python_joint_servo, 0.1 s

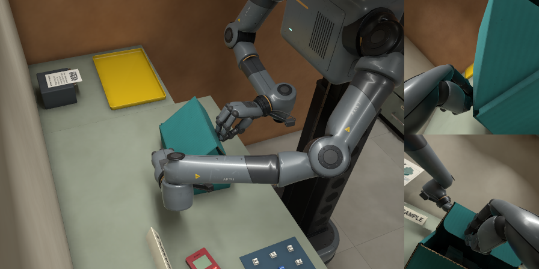R joints 14 26 -84 109 -66 -85 105, 391 46 139, 70 11 -71, 71 -11 69, 0, tips 17 38 122, 24 49 124, 6 47 122, -13 41 63. L joints 40 30 -39 65 113 -69 -87, 563 38 63, -6 -47 -88, 10 87 -47, 0, tips 16 -47 121, 24 -52 125, 6 -48 123, -14 -43 57. Torso joints 778. Base. Camera 837 774 979, -33 -63 -70, -91 42 5
right.servo_j([0.240, 0.456, -1.471, 1.895, -1.157, -1.485, 1.829])
right.gripper.move(0.000)
right.move_thumb(0.017, 0.038, 0.122)
right.move_index(0.024, 0.049, 0.124)
right.move_middle(0.006, 0.047, 0.122)
right.move_ring(-0.013, 0.041, 0.063)
left.servo_j([0.695, 0.528, -0.680, 1.141, 1.980, -1.208, -1.511])
left.gripper.move(0.000)
left.move_thumb(0.016, -0.047, 0.121)
left.move_index(0.024, -0.052, 0.125)
left.move_middle(0.006, -0.048, 0.123)
left.move_ring(-0.014, -0.043, 0.057)
torso.move(0.778)
base.move(0.000, 0.000, 0.000)

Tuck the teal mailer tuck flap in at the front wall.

right.servo_j([0.237, 0.447, -1.494, 1.807, -1.220, -1.482, 1.905])
right.move_thumb(0.018, 0.045, 0.119)
right.move_index(0.024, 0.045, 0.122)
right.move_middle(0.006, 0.046, 0.122)
right.move_ring(-0.013, 0.041, 0.062)
left.servo_j([0.694, 0.529, -0.680, 1.141, 1.980, -1.208, -1.512])
left.move_thumb(0.022, -0.076, 0.104)
left.move_index(0.022, -0.032, 0.115)
left.move_middle(0.006, -0.035, 0.115)
left.move_ring(-0.013, -0.043, 0.056)
